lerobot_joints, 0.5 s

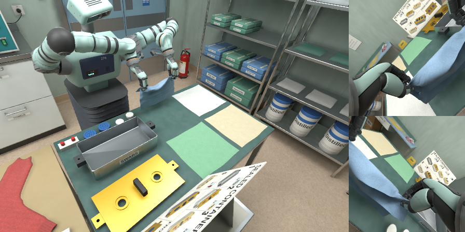R joints 136 26 -89 107 -127 97 -98, 418 104 1004, 1 0 -100, 100 -1 1, 0, tips 13 37 103, 17 50 104, 3 49 104. L joints 115 112 -89 142 101 -77 82, 421 298 1004, 1 0 -100, -100 1 -1, 0, tips 13 -34 104, 18 -45 105, 3 -44 104. Torso joints 171. Base. Camera 1123 -320 1517, -56 52 -65, 64 76 6
{"right_j1.pos": 135.6, "right_j2.pos": 25.9, "right_j3.pos": -89.0, "right_j4.pos": 106.8, "right_j5.pos": -126.6, "right_j6.pos": 97.4, "right_j7.pos": -98.0, "right_grip.pos": 0, "right_thumb_x.pos": 13.2, "right_thumb_y.pos": 37.0, "right_thumb_z.pos": 102.5, "right_index_x.pos": 17.3, "right_index_y.pos": 50.0, "right_index_z.pos": 104.4, "right_middle_x.pos": 3.5, "right_middle_y.pos": 48.8, "right_middle_z.pos": 104.5, "left_j1.pos": 115.5, "left_j2.pos": 111.5, "left_j3.pos": -88.8, "left_j4.pos": 141.8, "left_j5.pos": 100.5, "left_j6.pos": -76.6, "left_j7.pos": 81.7, "left_grip.pos": 0, "left_thumb_x.pos": 13.1, "left_thumb_y.pos": -33.6, "left_thumb_z.pos": 103.5, "left_index_x.pos": 18.1, "left_index_y.pos": -44.7, "left_index_z.pos": 105.3, "left_middle_x.pos": 3.1, "left_middle_y.pos": -43.9, "left_middle_z.pos": 104.2, "t1.pos": 170.9, "forward.pos": 0.0, "left.pos": 0.0, "turn_left.pos": 0.0}

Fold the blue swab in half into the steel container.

{"right_j1.pos": 134.2, "right_j2.pos": 24.7, "right_j3.pos": -90.0, "right_j4.pos": 108.0, "right_j5.pos": -128.3, "right_j6.pos": 96.7, "right_j7.pos": -95.2, "right_grip.pos": 0, "right_thumb_x.pos": 14.8, "right_thumb_y.pos": 46.3, "right_thumb_z.pos": 98.3, "right_index_x.pos": 17.0, "right_index_y.pos": 42.1, "right_index_z.pos": 101.5, "right_middle_x.pos": 3.7, "right_middle_y.pos": 45.0, "right_middle_z.pos": 102.7, "left_j1.pos": 112.9, "left_j2.pos": 111.8, "left_j3.pos": -90.1, "left_j4.pos": 143.6, "left_j5.pos": 95.8, "left_j6.pos": -74.2, "left_j7.pos": 83.2, "left_grip.pos": 0, "left_thumb_x.pos": 14.0, "left_thumb_y.pos": -47.0, "left_thumb_z.pos": 98.3, "left_index_x.pos": 16.9, "left_index_y.pos": -34.3, "left_index_z.pos": 101.0, "left_middle_x.pos": 3.4, "left_middle_y.pos": -40.5, "left_middle_z.pos": 102.5, "t1.pos": 170.9, "forward.pos": -0.1, "left.pos": 0.1, "turn_left.pos": 0.0}
